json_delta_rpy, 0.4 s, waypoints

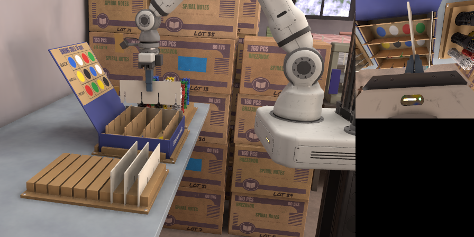R 531 -131 172, -5 1 -100, -18 -98 0, 2. Base. Camera 458 1178 447, -2 -96 -28, -100 1 4

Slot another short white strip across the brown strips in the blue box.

{"arm": {"position": {"x": 0.7, "y": -0.8, "z": -57.7}, "rotation": {"roll": -0.7, "pitch": 0.2, "yaw": 0.0}, "grip": 0.00}, "base": {"forward": -0.1, "left": 0.0, "turn_left": 0.0}}
